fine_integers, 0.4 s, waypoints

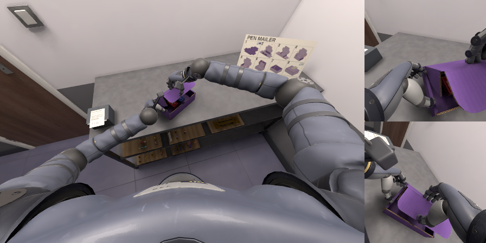R 581 6 979, 6 6 -100, 69 72 9, 50, tips 15 15 124, 21 80 125, 4 79 125, -13 80 121, -27 82 110. L 551 103 882, 41 -44 -80, -69 -72 4, 73, tips 15 -3 124, 22 -90 126, 4 -91 126, -13 -91 122, -27 -93 108. Base. Head -3 60. Camera 115 -4 1460, 50 -3 -87, -5 -100 0
58097,648,97865,11573,28805,1215,4993,1463,1463,12436,2129,7978,12503,380,7936,12515,-1277,7957,12136,-2719,8157,10956,55057,10275,88215,25556,-9980,8344,7256,1546,-265,12417,2190,-8967,12577,391,-9074,12555,-1294,-9132,12192,-2741,-9268,10796,0,0,0,-517,10526

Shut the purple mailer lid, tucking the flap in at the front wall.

58382,345,97755,10822,29117,1228,4978,1529,1509,12433,2127,7915,12604,450,7814,12510,-1274,7978,12139,-2730,8089,10952,55051,10284,86597,25588,-9947,8215,7279,1451,-276,12423,2081,-9145,12481,395,-9090,12557,-1290,-9106,12191,-2769,-9233,10805,5,0,-2,-528,10520
